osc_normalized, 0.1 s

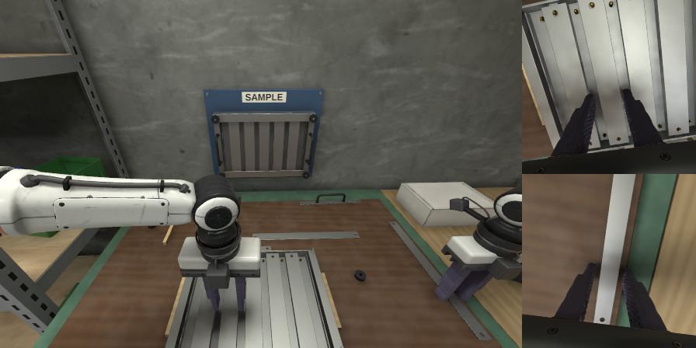R 293 -522 24, 0 0 -100, -25 -97 0, 40. L 394 -24 64, 0 0 -100, -28 -96 0, 40. Base. Camera 156 -25 507, 82 -24 -52, -28 -96 0

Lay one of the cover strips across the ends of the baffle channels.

[0.000, 0.000, 0.000, 0.000, 0.000, 0.000, 1.00, 0.094, 0.006, 0.063, -0.001, -0.002, -0.196, 0.38, 0.000, 0.000, 0.000]
